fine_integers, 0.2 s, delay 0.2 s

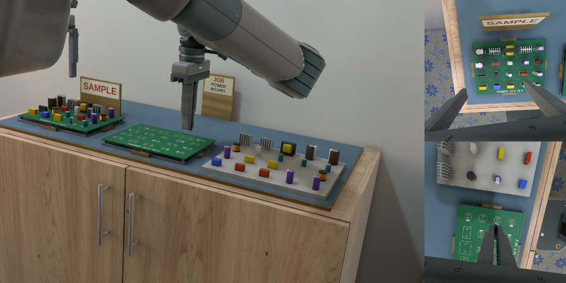R 559 -180 95, 0 0 -100, -100 10 0, 6. L 617 283 169, 0 0 -100, 0 -100 0, 128. Base. Camera -573 -622 446, 90 30 -31, 33 -94 8
55877,-17993,9535,-21119,23249,47,626,61716,28348,16870,-31413,0,31,12800,0,0,0

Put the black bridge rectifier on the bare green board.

56531,-6260,9544,-21088,23202,70,383,61714,28361,16869,-31414,0,25,12800,-2,-5,3
